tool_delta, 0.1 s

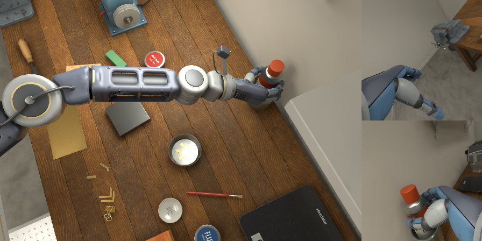R 202 637 328, 68 36 64, 69 0 -73, 46, tips 13 9 104, 18 68 105, 3 68 105, -10 67 102. L -777 575 345, 0 100 0, 40 0 -92, 81, tips 13 10 103, 18 -89 104, 3 -89 105, -11 -90 102. Camera 783, -3 95 32, 100 4 0

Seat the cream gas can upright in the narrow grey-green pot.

R493499503500500500485t501522496i500491499m500491498r500497499 L500500500500500500500
